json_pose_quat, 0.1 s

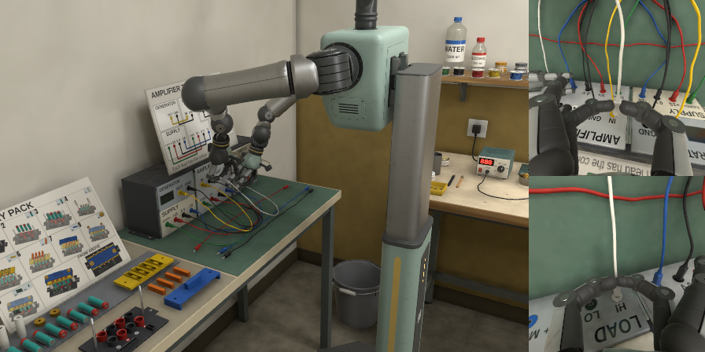R 600 -182 41, 24 24 -94, 4 97 25, 0, tips 0 -8 130, 23 102 129, 0 6 133, -23 103 129. L 560 55 165, 23 -16 -96, 11 98 -14, 5, tips 0 13 128, 23 -77 145, 0 -10 131, -23 -77 145. Base. Camera -408 1434 815, 46 -81 -36, -88 -48 -3
{"right": {"position": [0.600, -0.182, 0.041], "rotation": [0.115, 0.034, 0.985, 0.125], "gripper": 0.000, "thumb": [0.000, -0.008, 0.130], "index": [0.023, 0.102, 0.129], "middle": [0.000, 0.006, 0.133], "ring": [-0.023, 0.103, 0.129]}, "left": {"position": [0.560, 0.055, 0.165], "rotation": [0.117, 0.045, 0.989, -0.076], "gripper": 0.005, "thumb": [0.000, 0.013, 0.128], "index": [0.023, -0.077, 0.145], "middle": [0.000, -0.010, 0.131], "ring": [-0.023, -0.077, 0.145]}, "base": [0.000, 0.000, 0.000]}

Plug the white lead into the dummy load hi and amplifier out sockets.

{"right": {"position": [0.615, -0.182, 0.045], "rotation": [0.120, 0.038, 0.984, 0.126], "thumb": [0.000, -0.003, 0.126], "index": [0.023, 0.100, 0.131], "middle": [0.000, -0.004, 0.126], "ring": [-0.023, 0.098, 0.133]}, "left": {"position": [0.561, 0.055, 0.164], "rotation": [0.116, 0.045, 0.989, -0.076], "gripper": 0.000, "thumb": [0.000, 0.004, 0.123], "middle": [0.000, 0.005, 0.121], "ring": [-0.023, -0.078, 0.145]}}
